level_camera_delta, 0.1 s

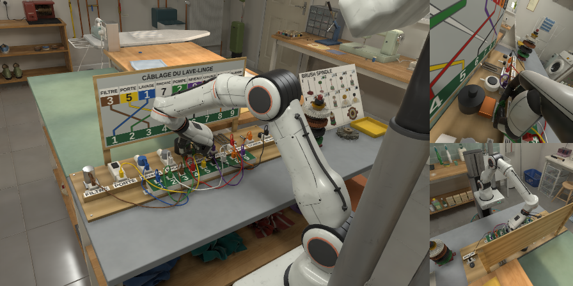R -41 682 1052, -10 97 21, 90 -1 44, 0, tips 24 51 155, 27 78 157, 9 64 88, -14 62 79, -31 60 72. Base. Camera 727, 3 51 86, 100 -6 0

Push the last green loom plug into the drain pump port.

R501503498501500499501t501510496i501490495m500499502r500499501l501499501 B500500500
